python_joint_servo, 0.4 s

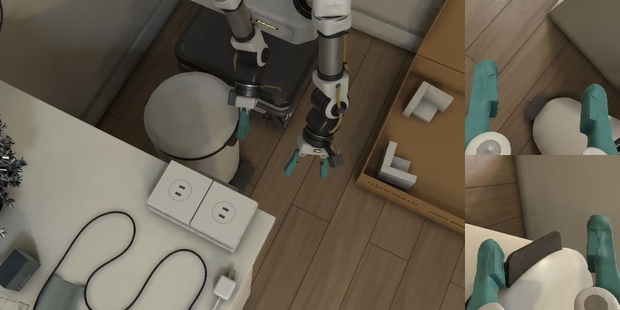R joints -39 48 16 118 45 -49 68, 400 143 384, 75 25 -61, 59 15 79, 72. L joints 11 26 -16 130 -60 -19 -109, 445 332 434, 56 7 -82, 44 -87 22, 72. Torso joints 185. Camera 849 380 1546, -30 -18 -93, -46 89 -2
right.servo_j([-0.679, 0.843, 0.282, 2.065, 0.787, -0.851, 1.194])
right.gripper.move(0.072)
left.servo_j([0.195, 0.458, -0.282, 2.269, -1.055, -0.324, -1.906])
left.gripper.move(0.072)
torso.move(0.185)

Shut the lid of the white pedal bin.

right.servo_j([-0.677, 0.874, 0.277, 2.049, 0.768, -0.861, 1.206])
